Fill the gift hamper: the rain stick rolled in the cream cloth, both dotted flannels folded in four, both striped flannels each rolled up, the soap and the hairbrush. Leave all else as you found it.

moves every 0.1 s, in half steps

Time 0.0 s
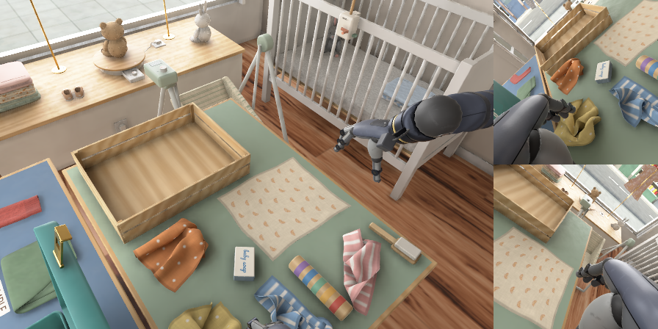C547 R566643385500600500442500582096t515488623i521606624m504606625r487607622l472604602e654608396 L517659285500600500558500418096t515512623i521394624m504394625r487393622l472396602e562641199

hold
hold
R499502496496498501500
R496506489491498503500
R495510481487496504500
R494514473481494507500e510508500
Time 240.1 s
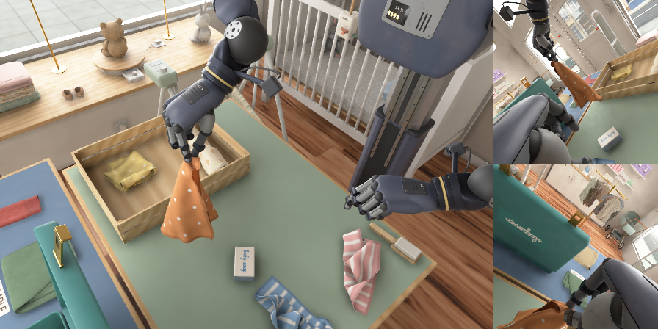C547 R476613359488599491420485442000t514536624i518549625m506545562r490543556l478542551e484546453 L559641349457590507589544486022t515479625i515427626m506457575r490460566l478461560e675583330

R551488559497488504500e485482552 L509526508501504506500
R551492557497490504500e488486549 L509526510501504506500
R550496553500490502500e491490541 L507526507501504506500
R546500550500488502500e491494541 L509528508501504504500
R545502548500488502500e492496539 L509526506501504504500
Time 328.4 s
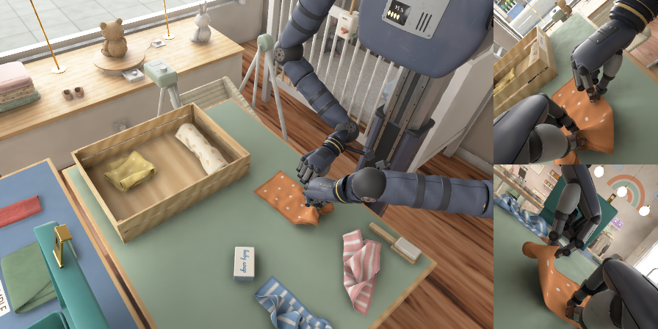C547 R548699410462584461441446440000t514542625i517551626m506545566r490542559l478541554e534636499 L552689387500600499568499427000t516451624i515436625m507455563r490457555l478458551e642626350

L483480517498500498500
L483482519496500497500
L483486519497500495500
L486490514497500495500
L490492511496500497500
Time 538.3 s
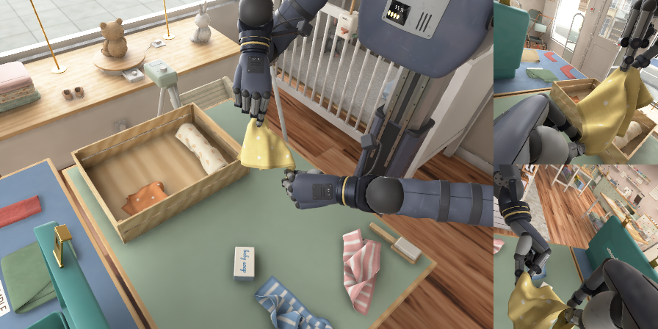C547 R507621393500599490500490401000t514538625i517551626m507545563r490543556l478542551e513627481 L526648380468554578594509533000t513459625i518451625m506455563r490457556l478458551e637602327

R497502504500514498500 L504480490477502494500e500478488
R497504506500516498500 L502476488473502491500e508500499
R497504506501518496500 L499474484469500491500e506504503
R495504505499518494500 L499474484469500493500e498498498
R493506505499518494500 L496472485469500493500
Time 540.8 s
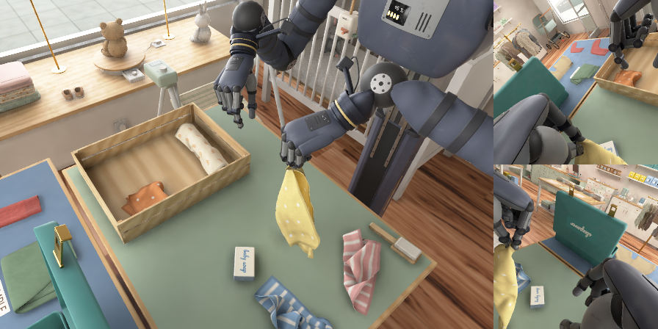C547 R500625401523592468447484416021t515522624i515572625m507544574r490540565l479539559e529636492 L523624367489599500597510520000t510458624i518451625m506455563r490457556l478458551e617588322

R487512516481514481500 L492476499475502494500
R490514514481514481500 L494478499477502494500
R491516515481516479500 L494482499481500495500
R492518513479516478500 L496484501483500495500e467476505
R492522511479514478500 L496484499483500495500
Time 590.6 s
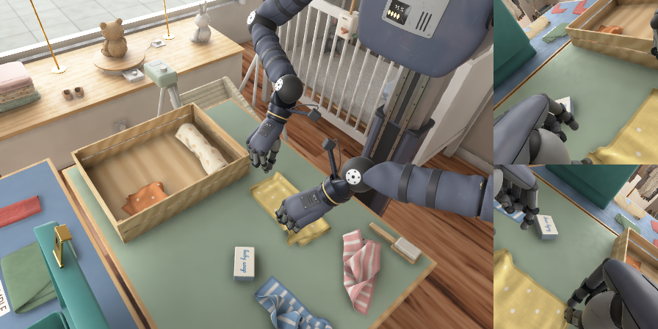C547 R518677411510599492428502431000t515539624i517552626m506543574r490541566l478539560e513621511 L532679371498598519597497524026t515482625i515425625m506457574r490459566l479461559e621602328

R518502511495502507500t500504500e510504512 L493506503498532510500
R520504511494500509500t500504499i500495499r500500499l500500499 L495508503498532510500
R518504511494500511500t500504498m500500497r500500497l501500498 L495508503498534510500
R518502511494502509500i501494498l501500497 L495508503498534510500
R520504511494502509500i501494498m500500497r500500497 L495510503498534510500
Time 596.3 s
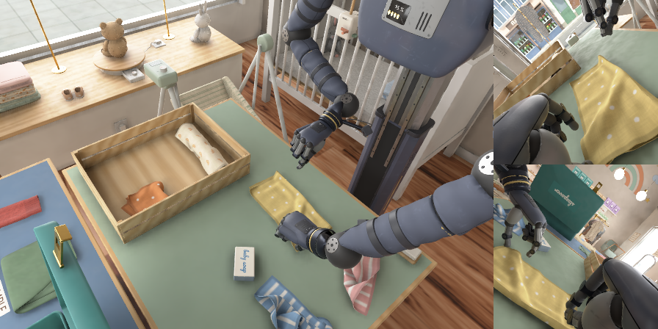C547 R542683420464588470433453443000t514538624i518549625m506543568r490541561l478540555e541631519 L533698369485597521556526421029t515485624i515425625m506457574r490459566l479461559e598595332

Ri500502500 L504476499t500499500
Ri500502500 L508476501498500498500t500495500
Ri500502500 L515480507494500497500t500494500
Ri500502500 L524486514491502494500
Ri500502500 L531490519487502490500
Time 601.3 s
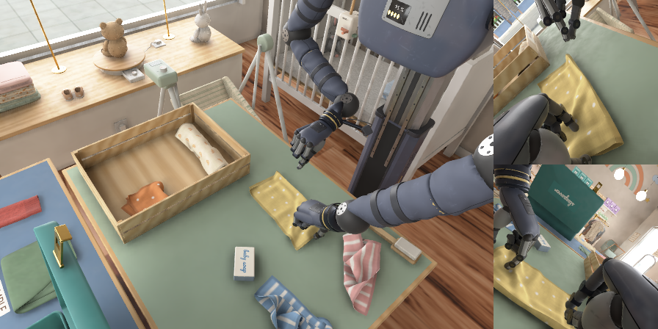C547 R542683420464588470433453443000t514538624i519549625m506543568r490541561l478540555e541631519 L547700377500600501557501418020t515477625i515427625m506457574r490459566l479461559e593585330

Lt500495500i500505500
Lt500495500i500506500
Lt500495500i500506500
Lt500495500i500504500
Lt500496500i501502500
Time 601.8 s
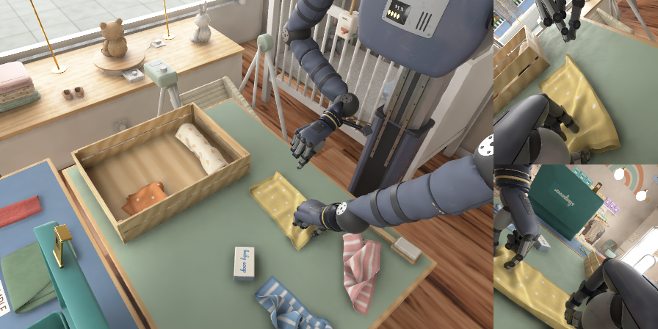C547 R542683420464588470433453443000t514538624i519549625m506543568r490541561l478540555e541631519 L547700377500600501556501417011t515469625i514429626m506457574r490459566l479461559e593586330

Lt500495500
Lt500496500
Lt500495500
Lt500495500
Lt500495500
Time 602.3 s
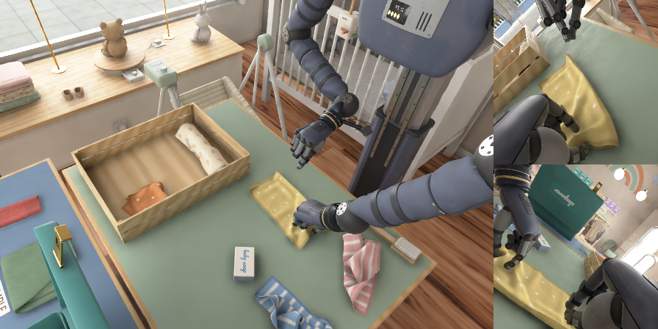C547 R542683420464588470433453443000t514538624i519549625m506543568r490541561l478540555e541631519 L547700377499600501557501418005t515463625i515429626m506457574r490459566l479461559e593586330

Lt500495500
Lt500495500
Lt500494500
Lt500495500
Lt500496499
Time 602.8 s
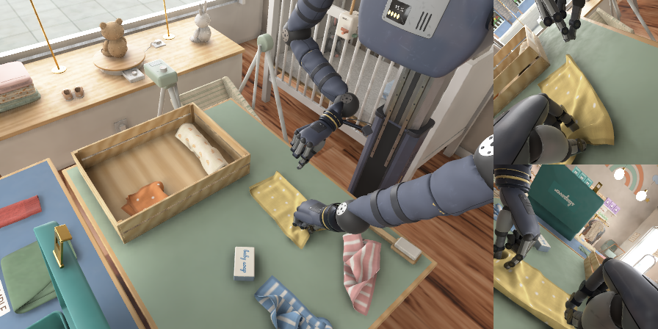C547 R542683420464588470433453443000t514538624i519549625m506543568r490541561l478540555e541631519 L547700377499600501557501418000t515456625i515429626m506457574r490459566l479461559e593586330

Lt500498498i500507499
Lt500492497i501513497m500500498r500500498l500500498
Lt501490496i502517496m500500497r500500497l501500497
Lm500500497
Lm500500497r500500497l501499497
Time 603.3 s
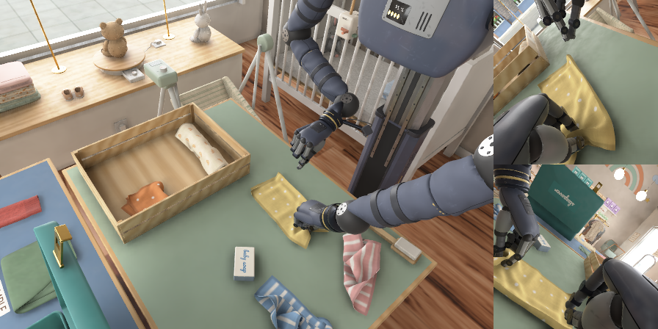C547 R542683420464588470433453443000t514538624i519549625m506543568r490541561l478540555e541631519 L547700377500600501557501418000t515452623i515436625m507457571r490459563l479461557e593586330

Li502510498m500500497r500500497
Ri500502500 Lm500500497l500500498
Ri500502500 L503510496m500500497r500500497l500500498
Lm500500497l500500498
Lm500500497r500499497l500499498
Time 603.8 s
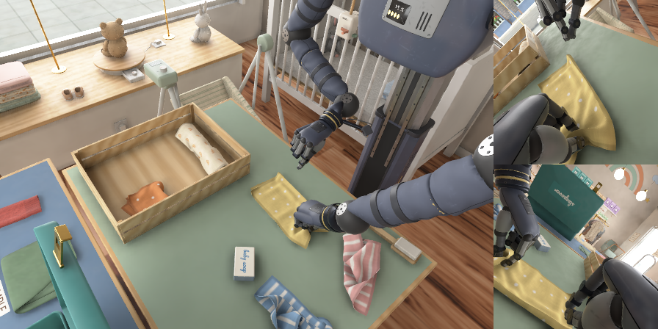C547 R542683420464588470433453443000t514538624i519549625m506543568r490541561l478540555e541631519 L547700377500600501557501418000t516452623i516436625m507457566r490459559l479460553e593586330

L505508497l500499498
Lm500499498r500499498
Ll500499499
L502508498r499499499
Lm500499499
Lr499499499
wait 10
R501504492500498500500
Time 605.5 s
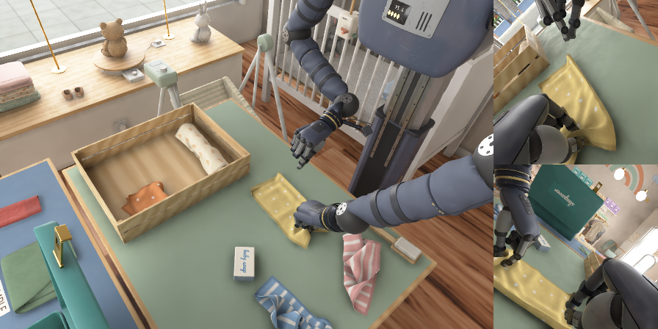C547 R542683420464588470433453443000t514538624i519549625m506543568r490541561l478540555e541631519 L547700377500600501557501418000t516452623i516436625m507455563r489457556l478458551e593585330

R502510486498498502500
R504516478497496504500
R505518470497494504500
R504522464495494503500
R504524462495494505500
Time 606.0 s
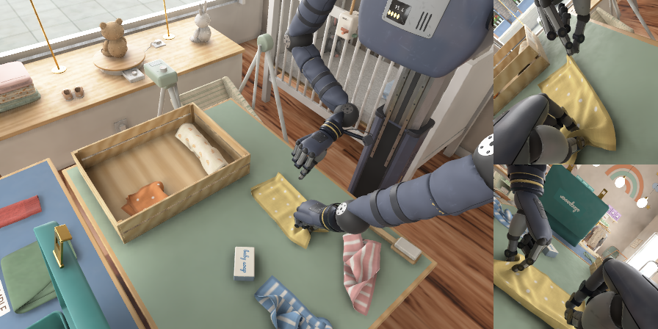C547 R543687414463586466436450442000t514538624i519549625m506543568r490541561l478540555e543634514 L547700377500600501557501418000t516452623i516436625m507455563r489457556l478458551e593585330

R506524466495494505500
R505520470495494503500
R504516474498494502500
R503512482498496502500
R502506490
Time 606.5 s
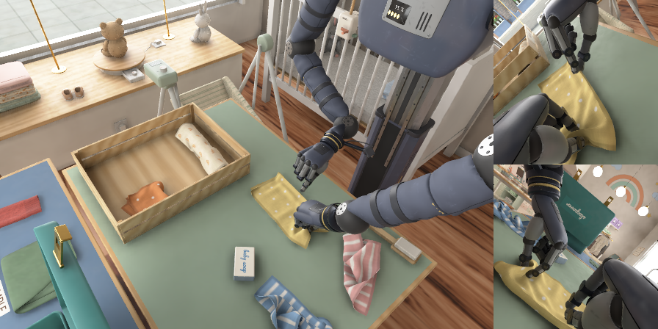C547 R544692407462584461441446441000t514538624i519549625m506543568r490541561l478540555e544636508 L547700377500600501557501418000t516452623i516436625m507455563r489457556l478458551e593585330

hold
hold
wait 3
R500504498
R500508498
R500510498
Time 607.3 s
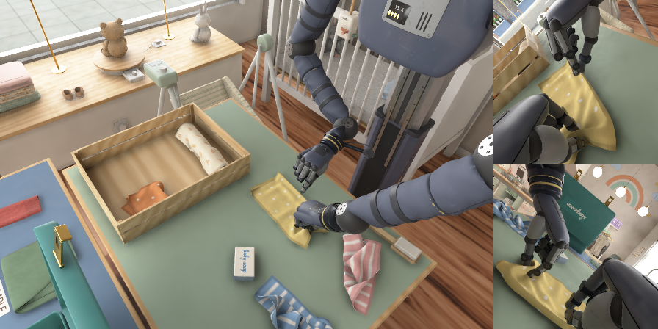C547 R544693406462584461441445441000t514538624i519549625m506543568r490541561l478540555e544636507 L547700377500600501557501418000t516452623i516436625m507455563r489457556l478458551e593585330

R500510498
R501512496
R501512496
R501510496
R500510498
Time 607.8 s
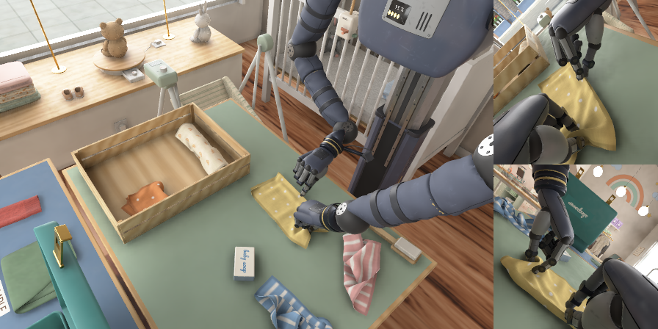C547 R544696405462584461441445441000t514538624i519549625m506543568r490541561l478540555e545637506 L547700377500600501557501418000t516452623i516436625m507455563r489457556l478458551e593585330

R500512498
R498512498
R499512496t501506498i500498498m500500499r500501499
R501510496t501507498i500497498m500501499
R500508498m500501498l501501499
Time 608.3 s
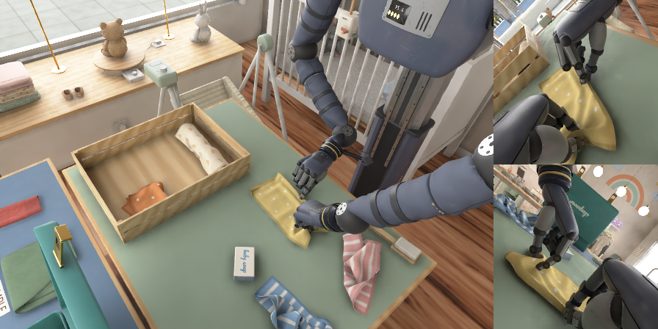C547 R544699405462584461441445441000t514538624i519548625m506544567r490542560l478540555e546638504 L547700377500600501557501418000t516452623i516436625m507455563r489457556l478458551e593585330

Rt501508499i500497499r500500499
hold
Ri500496498
R500502500
Rt501508498 L500500500500500500500t501490497i501510497
Ri500495498 L502498498t501486495i502514496
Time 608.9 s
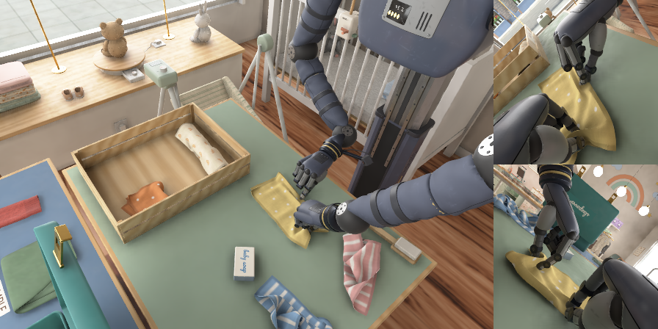C547 R545699405462584461441445441000t514539624i518549625m506544566r490542559l479541554e546638504 L547700377500600501557501418000t515452623i516437625m507455563r489457556l478458551e593585330

Ri500494498 L502496498498500500500t501486494i502515495
Rt502509498 L504488501496502497500
L501480506
L499474508
L496470510
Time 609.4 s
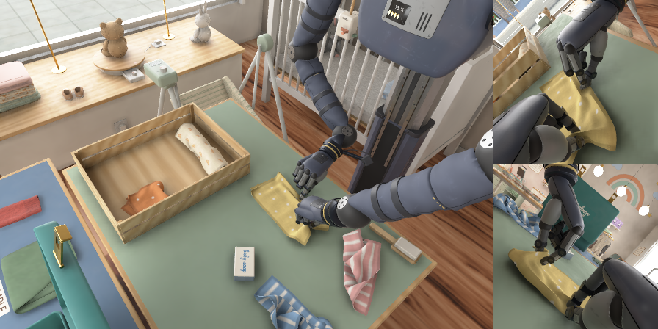C547 R545699405462584461441445441000t514541625i517550625m506544566r490542559l479541554e546638504 L547696378501600499556499417000t515451623i515436625m507455563r489457556l478458551e591581330

Ri501492497 L494470509
L492472513
L489474518
L487476520
L485478520
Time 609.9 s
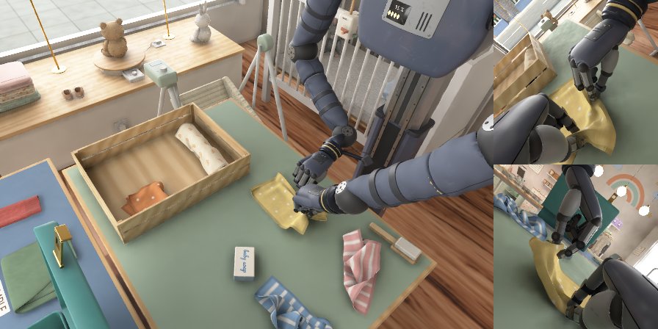C547 R545699405462584461441445441000t514541625i517551625m506544566r490542559l479541554e546638504 L546689381501600499556499417000t515451623i515436625m507455563r489457556l478458551e588575330

L484480522498500498500
L484482522496500497500
L486486522494500497500
L491490519494500497500
L492494513
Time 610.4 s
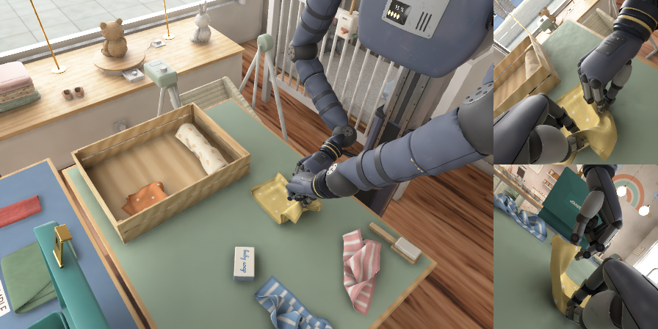C547 R544699405462584461441445441000t514541625i517551625m506544566r490542559l479541554e546638504 L542685387503600496556495417000t515451623i515436625m507455563r489457556l478458551e580569335

L493496507
hold
hold
hold
hold
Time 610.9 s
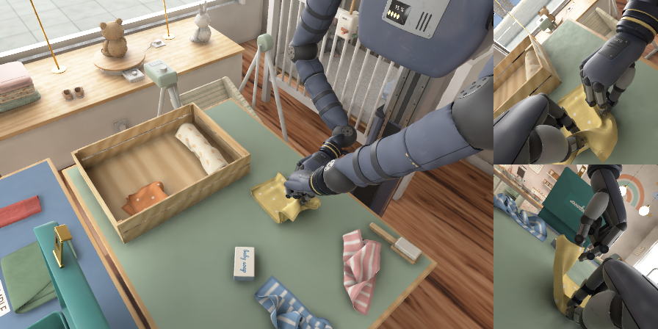C547 R545699405462584461441445441000t514541625i517551625m506544566r490542559l479541554e546638504 L541684388503600495556494417000t515451623i515436625m507455563r489457556l478458551e579568336

hold
hold
Le502500498
Le502502498
L500500500498500500500e505502497
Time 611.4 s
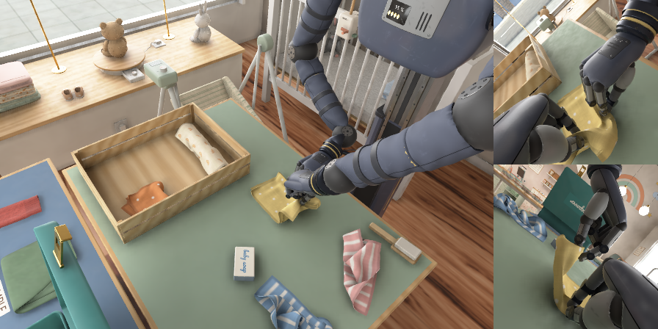C547 R545699405462584461441445441000t513541625i517551625m506544566r490542559l479541554e546638504 L541684388503600495556494417000t515451623i515436625m507455563r489457556l478458551e579569335

Le500502500
hold
Le505504497
Le507504495
Le509506493
Le512508490
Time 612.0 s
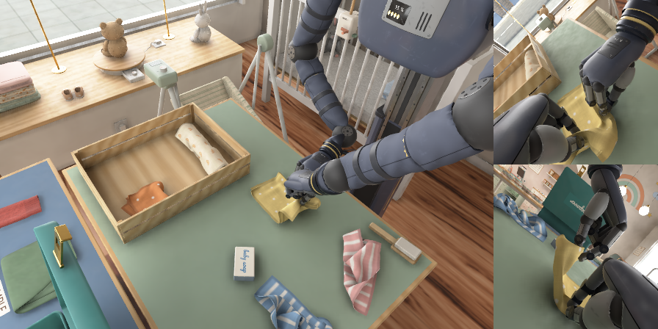C547 R545699405462584461441445441000t513541625i517551625m506544566r490542559l479541554e546638504 L541684388503600495556494417000t515451623i515436625m507455563r489457556l478458551e579569335

hold
Le516514488
hold
L500500500e523520485
Le536532480
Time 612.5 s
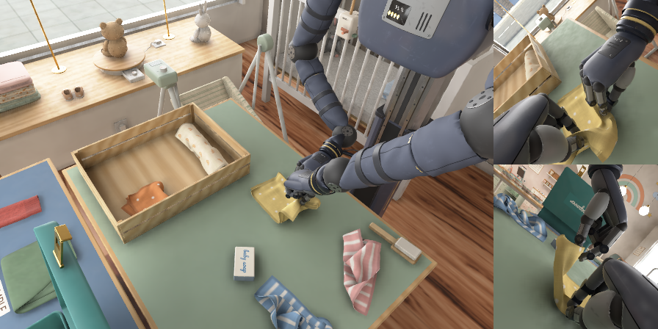C547 R544699405462584461441445441000t514541625i517551625m506544566r490542559l479541554e546638504 L541684388503600495556494417000t515451623i515436625m507455563r489457556l478458551e583572333

Le544540477
Le546542479
Le550548482
Le551550486
Le550552492
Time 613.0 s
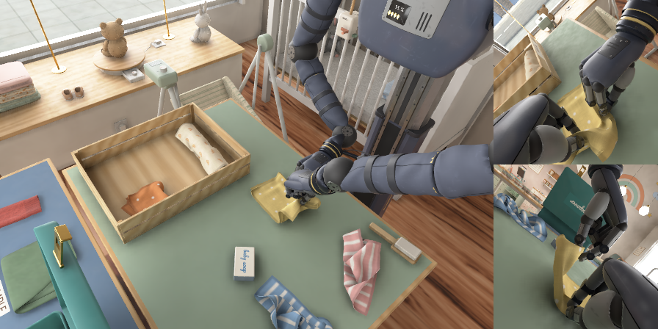C547 R544699405462584461441445441000t513541625i517551625m506544566r490542559l479541554e546638504 L541684388503600495556494417000t515451623i515436625m507455563r489457556l478458551e596584328

Le547552496
Le544552501
Le544552505
Le543552509
Le542552513
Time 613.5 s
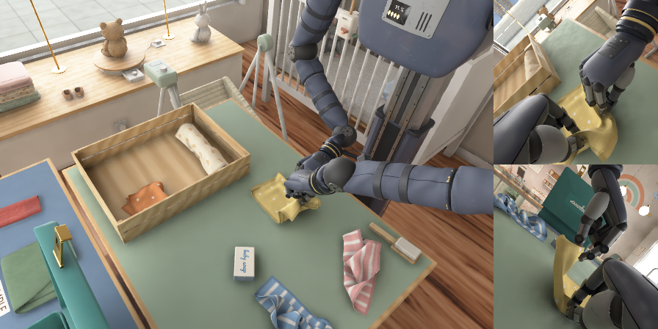C547 R545699405462584461441445441000t513541625i517551625m506544566r490542559l479541554e546638504 L541684388503600495556494417000t515451623i515436625m507455563r489457556l478458551e608597329

Le539552519
Le537550522
L500500500e533546524
R504498503 L498498502e518530515
R509494508 L497498504498500498500e503512509
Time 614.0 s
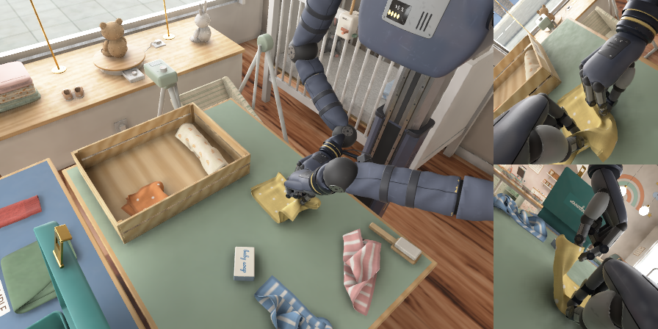C547 R545699405462584461441445441000t513541625i517551625m506544566r490542559l479541554e546638504 L541684388503600495556494417000t515451623i515436625m507455563r489457556l478458551e616609334

R516490513 L495496507496500497500e493506507
R519488517 L492496511494498497500e488508510
R521486518 L490496514493500495500e480508511
R526482516502500500500 L489496518491500494500e471504514
R531480511505500497500t502506498i501495498m500500501 L484498522489500492500
